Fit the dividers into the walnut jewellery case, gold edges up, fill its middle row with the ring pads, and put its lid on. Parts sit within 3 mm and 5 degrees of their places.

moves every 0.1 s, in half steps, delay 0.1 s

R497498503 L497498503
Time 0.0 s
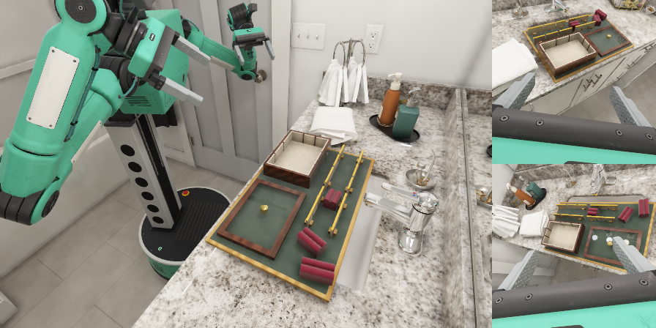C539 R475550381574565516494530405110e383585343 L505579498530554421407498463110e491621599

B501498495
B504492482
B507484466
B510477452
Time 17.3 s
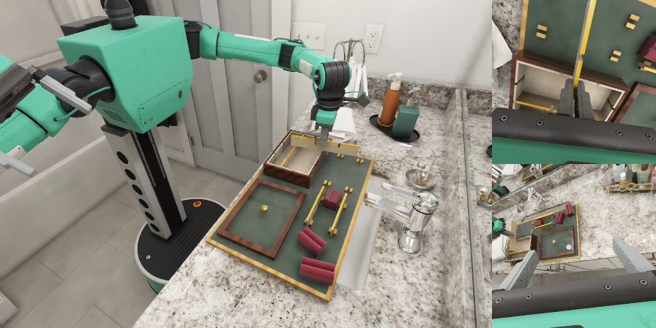C539 R428550333575565489461530413110e329585330 L550622422500600499447500415003e537582514

L477500515500590500500
L477498515500590500500
L477498515499590502500
L478500513499590502500
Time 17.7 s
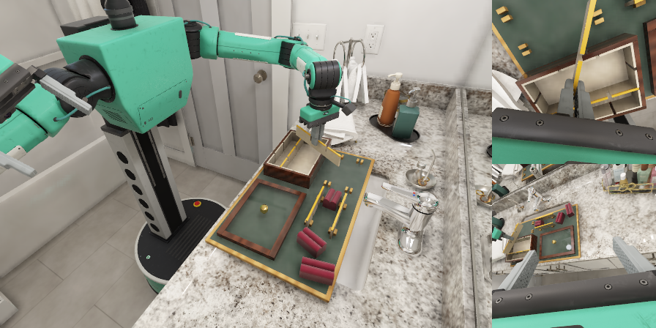C539 R428551333575565489461530413110e329585330 L546622424501600499408500460003e537581517

L478502513500588500500
L478504513500586500500
L481512511500572500500
L487518509500552500500
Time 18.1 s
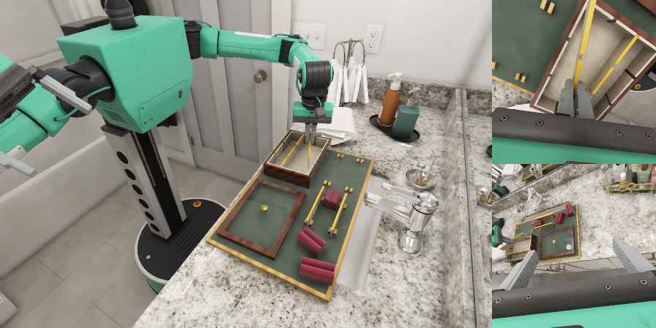C539 R428551333575565489461530413110e329585330 L541623427500600499404500527003e538580520

L492512507500528500500
hold
hold
L501504503497500501500
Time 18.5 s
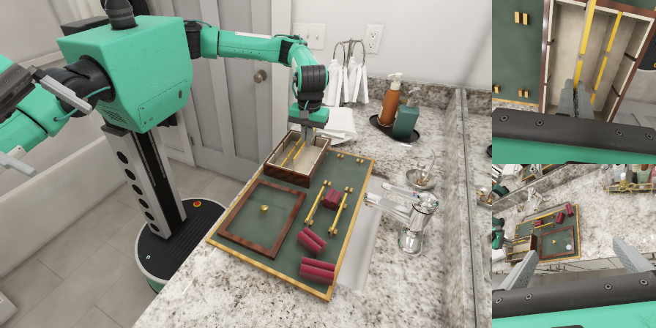C539 R428551333575565489461530413110e329585330 L539626428500600499413501549003e538580521

L501508503
L500508504
L498508504
L499510502
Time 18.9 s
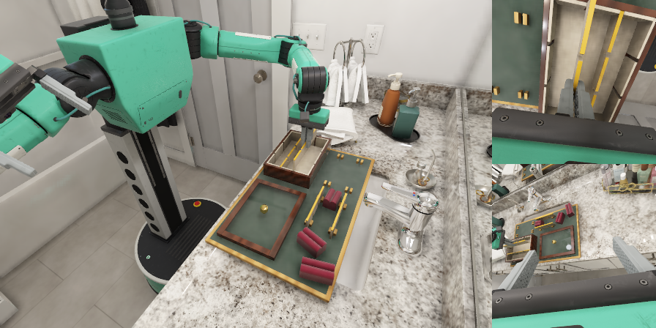C539 R428550333575565489461530413110e329585330 L539627428500600498413501549003e537582522

L499508502
L499504502
hold
hold
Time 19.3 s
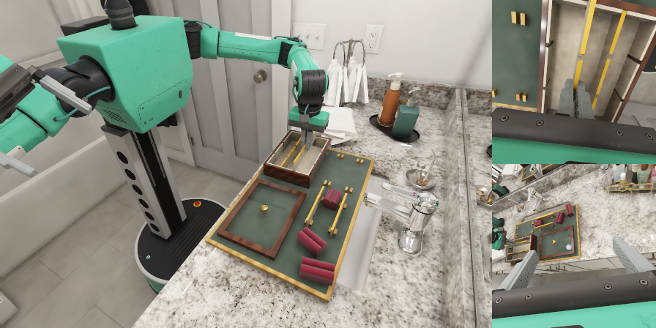C539 R428551333575565489461530413110e329585330 L539629428500600498413501549003e537582522

L498512504
L498526504501500498500
L499530502
L499528502
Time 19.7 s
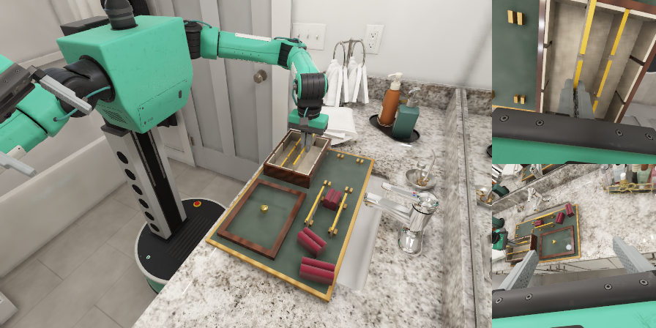C539 R428551333575565489461530413110e329585330 L539632428500600499413501549003e537584522

L499526502
L499518502
L499508502
hold
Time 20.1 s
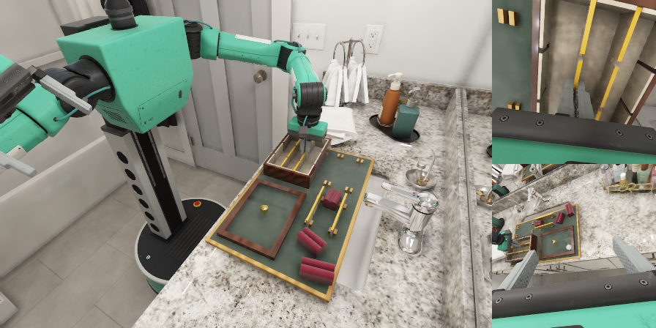C539 R428551333575565489461530413110e329585330 L539638428501600499413501549003e536586521

hold
hold
L500502504498500499516
hold
L501502503499500502500
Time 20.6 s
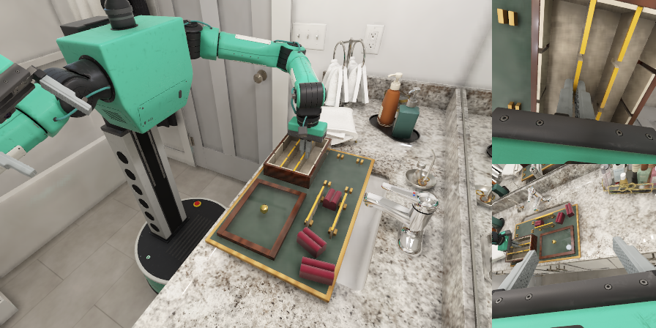C539 R428551333575565489461530413110e329585330 L539638428501600499413502549019e536586522

L499498502
hold
hold
hold
L499470502
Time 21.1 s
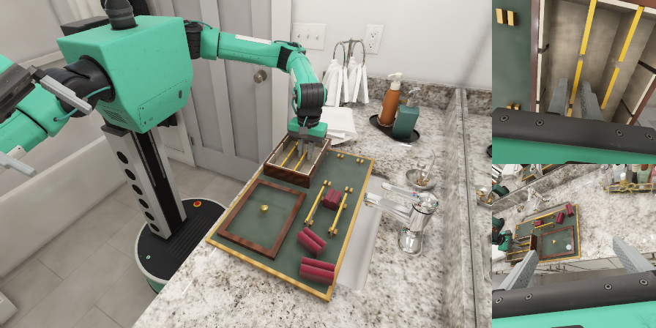C539 R428551333575565489461530413110e329585330 L539638428500600499413501549019e536586522

L499442497497500501500
L498432474488500505500
L495442448480500512500
L495464430474500516500
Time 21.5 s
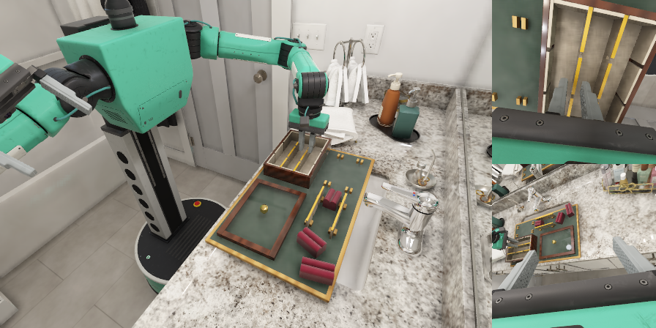C539 R428550333575565489461530413110e329585330 L539629425499600495413501549019e537583521

L496484424469500516500
L495494421469500518500
L494496423469500516500
L494496423469500516500
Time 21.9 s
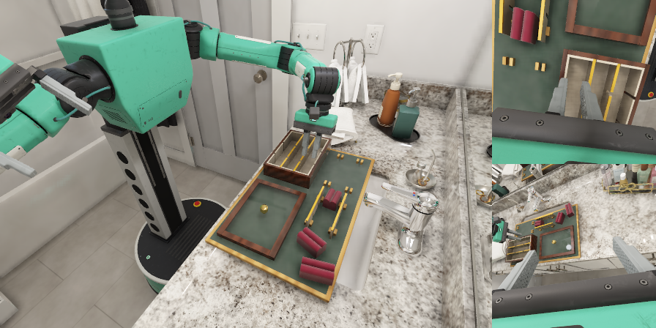C539 R428551333575565489461530413110e329585330 L538624408486596474413501549019e536586514

L494494423469500518500
L495494421469500518500
L495496421469500518500
L496496424468500515500
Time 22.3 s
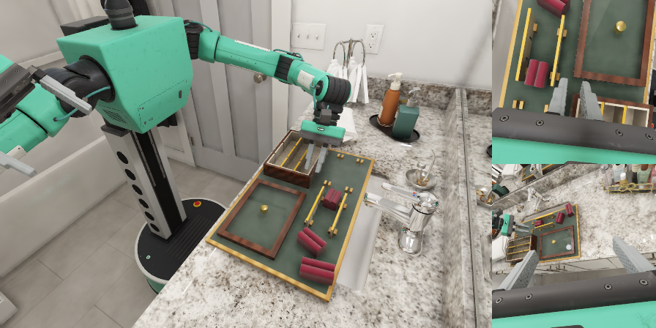C539 R428550333575565489461530413110e329585330 L537623390474585454413500549019e533593506

L496500428469500516500
L496514446478500513500
L497524467486500506500
L497516487492500503500
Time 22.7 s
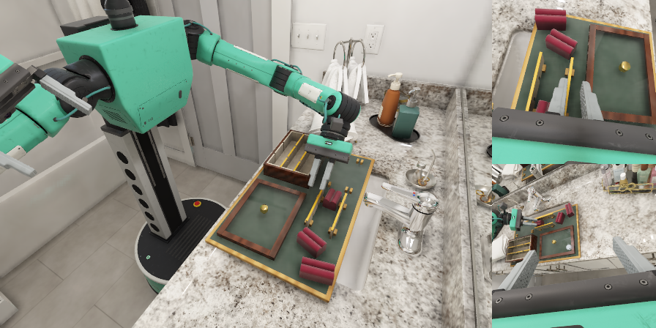C539 R428551333575565489461530413110e329585330 L537624375465570438413500550019e528600497

L498504499
hold
hold
L498518504
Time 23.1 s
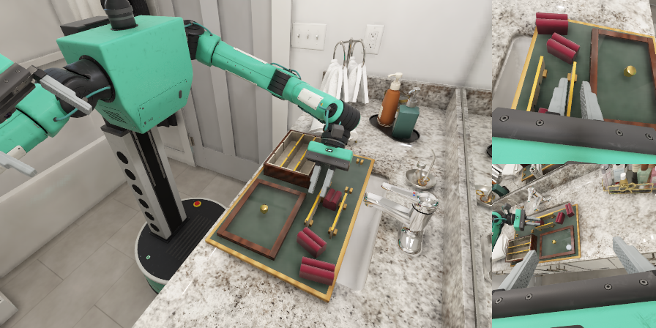C539 R428550333575565489461530413110e329585330 L537627373464567435413501550019e527602496

L499536502500498500500
L499540502
L501532503
L500524504
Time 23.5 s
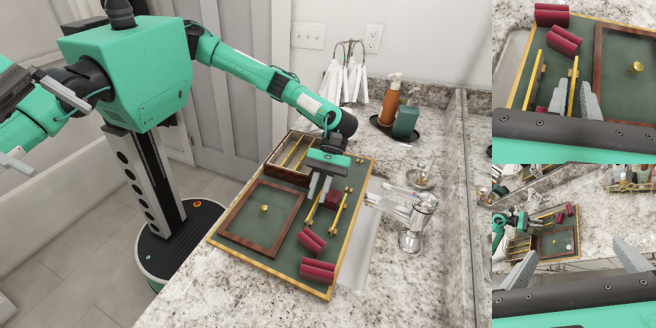C539 R428551333575565489461530413110e329585330 L537633372464567435413501549019e526605496

L498514504
hold
L499498502
hold
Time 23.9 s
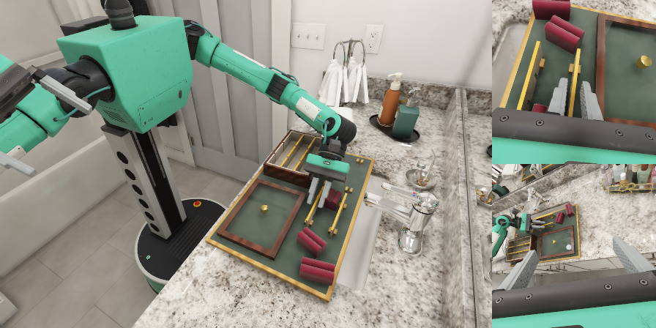C539 R428551333575565489461530413110e329585330 L537637373464567435413501549019e525607496

hold
L499498502500500500480
hold
hold
hold
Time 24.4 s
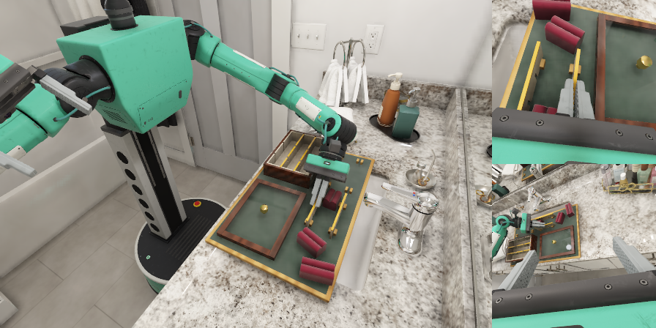C539 R428551333575565489461530413110e329585330 L537637372464567435413501549003e525607496

L500482504
L500456504
L498434508500496500500
L495426518500486500500
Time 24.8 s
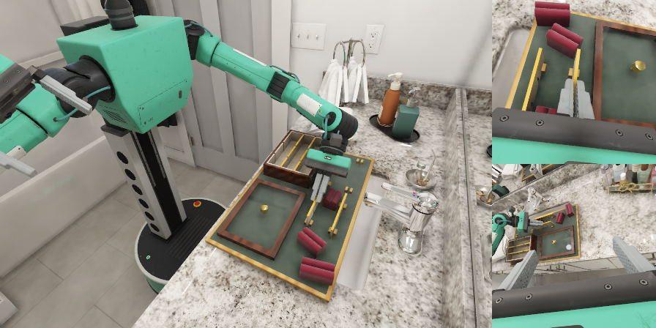C539 R428551333575565489461530413110e329585330 L537631373464567435413501549003e526605496

L494436529500476500500
L495460536500470500500
L494480538500466500500e508508556
L494492538500464500500e504510554
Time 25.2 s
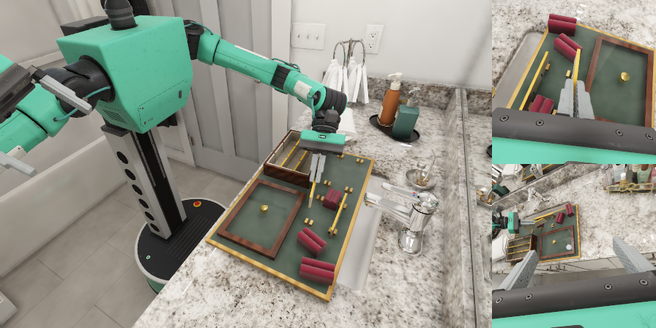C539 R428550333575565489461530413110e329585330 L536620379478567430405501531003e530601506

L493496539499462502500
L495496540499464502500
L495498540500464500500
L495498540500462500500
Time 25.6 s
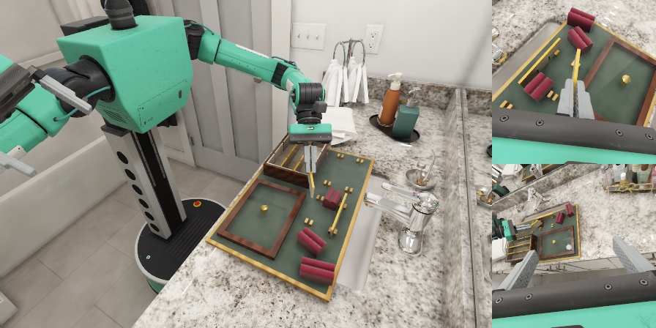C539 R428550333575565489461530413110e329585330 L535619387498567426400501503003e531603517

L494500538500464500500
L495500540500462500500
L495498540500462500500
L495498540500464500500
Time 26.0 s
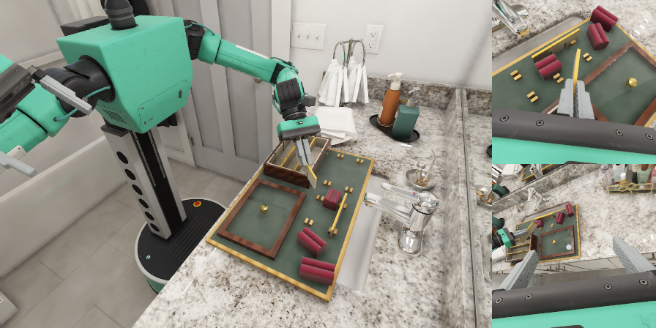C539 R428551333575565489461530413110e329585330 L534619395519567428403501475003e530605524

L494498542500462500500
L494500542500462500500
L495498540500464500500
L493500539500464500500
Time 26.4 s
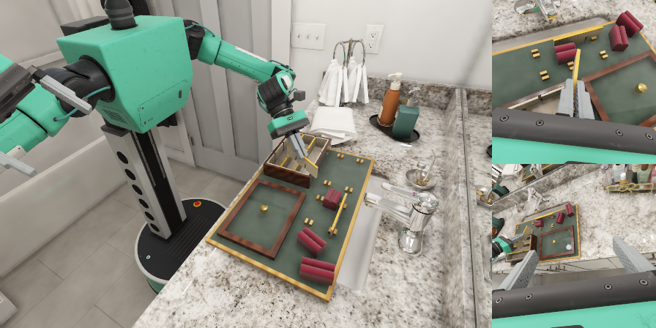C539 R428550333575565489461530413110e329585330 L533619404538567436414500449003e528609526

L493500539500464500500
L494500542500462500500
L494500542500462500500
L493502541500464500500e503496486
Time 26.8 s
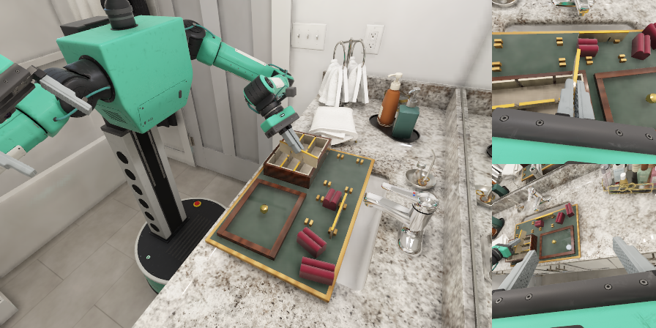C539 R428551333575565489461530413110e329585330 L532619412554566449432500427003e526613525

L494510538500468500500e513476491
L496516529500474500500e515472497
L496516521502484501500e511480497
L499508511
